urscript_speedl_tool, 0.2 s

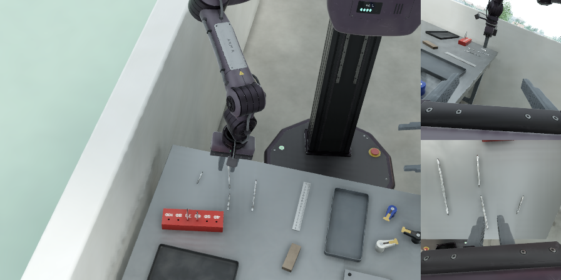R 54 1381 1038, -13 99 5, -99 -13 4, 22. L 535 1326 1062, -99 11 3, 0 -25 97, 110. Camera 1437, 1 77 63, 100 -1 0

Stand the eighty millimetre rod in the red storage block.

speedl(in_tool([-0.012, -0.027, 0.024, 0.36, -0.50, -0.30]), a=5) # right
rq_move(205) # right
speedl(in_tool([0.000, 0.000, 0.000, 0.00, 0.00, 0.00]), a=5) # left
rq_move(0) # left
